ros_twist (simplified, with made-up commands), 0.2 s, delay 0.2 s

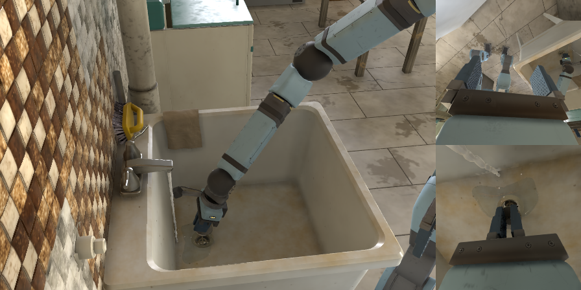R 402 -699 64, 25 -25 -93, -70 -71 0, 12. L 586 -104 587, 0 0 -100, 0 -100 0, 94. Camera 1007 -142 1014, -61 -49 -62, -62 78 -1

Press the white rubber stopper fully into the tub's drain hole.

right_twist: {linear: {x: 0.011, y: -0.012, z: -0.059}, angular: {x: -0.04, y: 0.02, z: 0.00}}
right_gripper: {position: 0.000}
left_twist: {linear: {x: 0.000, y: 0.000, z: 0.000}, angular: {x: 0.00, y: 0.00, z: 0.00}}
left_gripper: {position: 0.094}
